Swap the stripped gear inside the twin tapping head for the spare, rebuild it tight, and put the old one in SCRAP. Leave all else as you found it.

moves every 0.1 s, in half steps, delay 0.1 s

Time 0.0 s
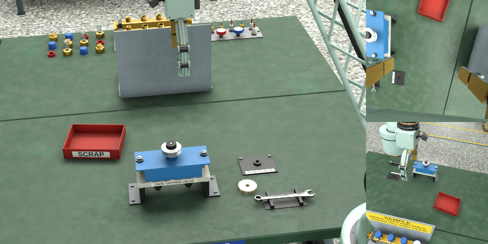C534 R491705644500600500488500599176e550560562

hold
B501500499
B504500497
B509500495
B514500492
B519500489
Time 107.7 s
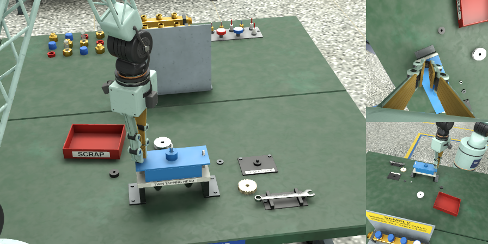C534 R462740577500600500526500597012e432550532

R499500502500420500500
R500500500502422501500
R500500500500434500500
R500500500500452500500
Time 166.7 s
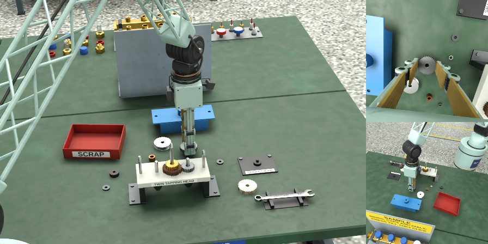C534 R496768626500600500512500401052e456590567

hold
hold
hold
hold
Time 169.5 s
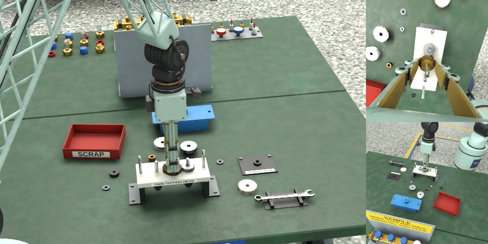C534 R484749580500600500512500401051e449560537

hold
hold
hold
R500500500500500500460
R500500500500500500460
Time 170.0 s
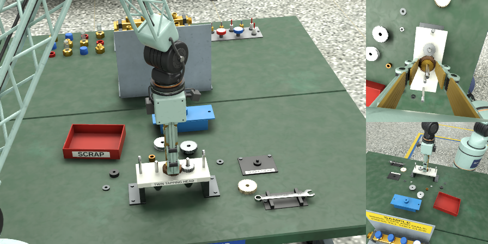C534 R484749580500600500512500401051e449560537

R500500500500500500460
R500500500500500500460
R500500500500500500465
hold
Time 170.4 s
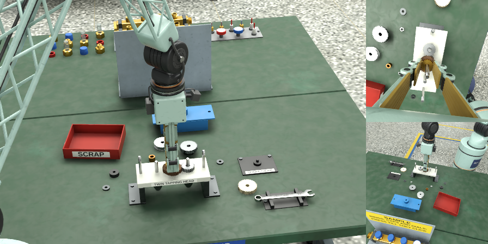C534 R484749580500600500512500401034e449560537

R500490500
R500474500
R500448500
R500422500
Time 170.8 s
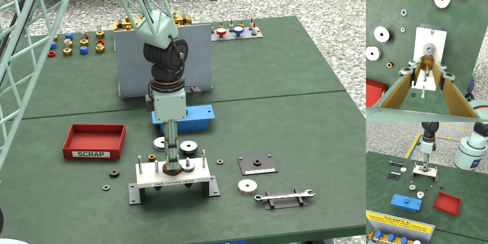C534 R484743579500600500512500401034e446557533

R500410500
R500412500
R499430513
R499452532
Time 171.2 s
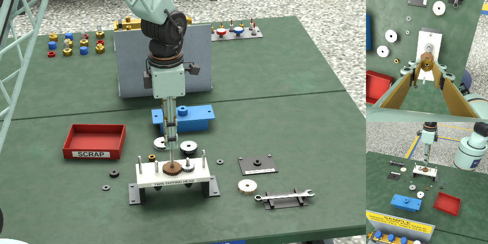C534 R484725580501600501512501401034e437548523

R499486559
R497520580
R497550587
R495572580
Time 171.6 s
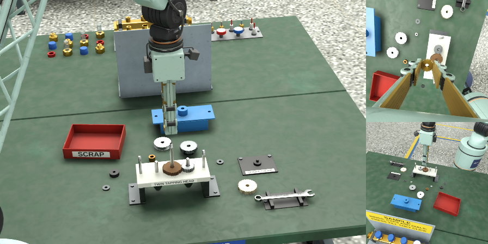C534 R483728595500600498512498401034e438554534

R495586562
R496594550
R499598536
R499604525
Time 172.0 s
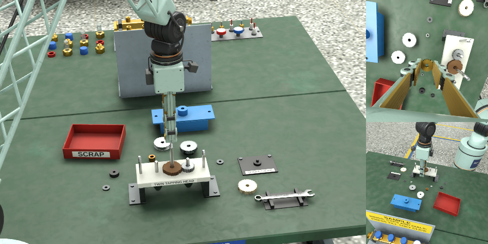C534 R483747607500600498512498401034e444568550

R498604516
R499598508
R499578502
R500554500
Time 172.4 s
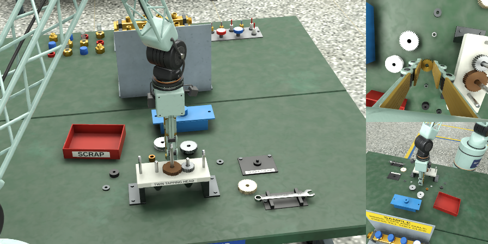C534 R482768609500600499512499401034e451581561

R500528500
hold
hold
R501502498500500500517
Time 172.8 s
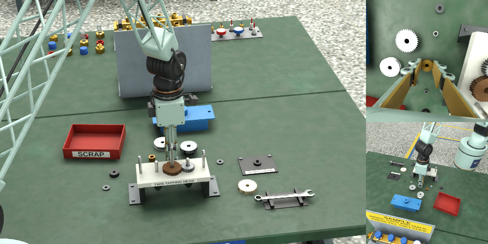C534 R482772609500600500512500401034e452583563

hold
hold
hold
R500496500
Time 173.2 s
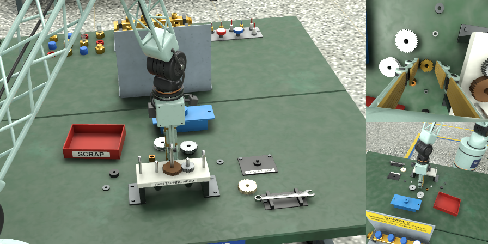C534 R483772609500600500512500401051e452583563

R499476502
R500452500500500500518
R499426497
R500410494
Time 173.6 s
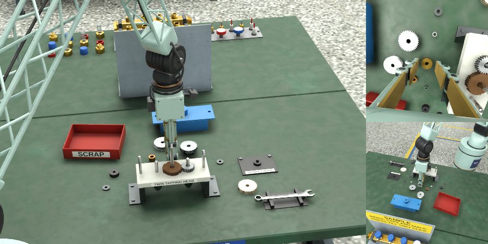C534 R483762609501600500512500401051e449576558

R501400487
R501400481
R502404473
R502408462
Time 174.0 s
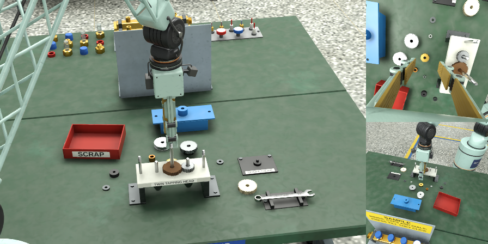C534 R483740605501600501512501401069e442562545

R502414449
R503422435
R505442420
R505466414
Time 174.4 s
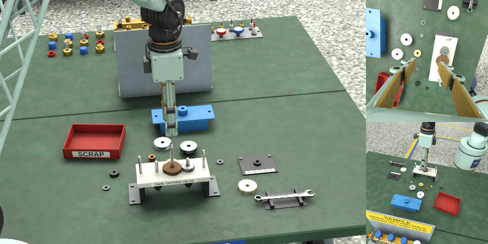C534 R483724592501600502512501401069e436550529

R505496425
R502524443
R502558473
R502584490
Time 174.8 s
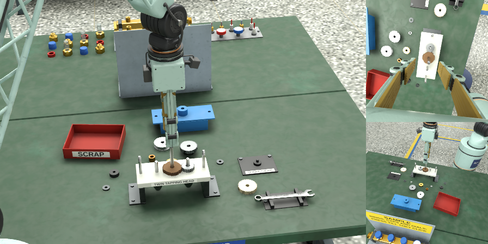C534 R484728580500600501512501401069e439549524

R500602500
R500600500
R500578500
R500554500
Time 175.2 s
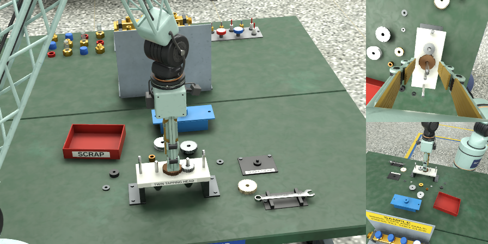C534 R484749580500600499512499401069e449560537

R499526497
hold
hold
hold
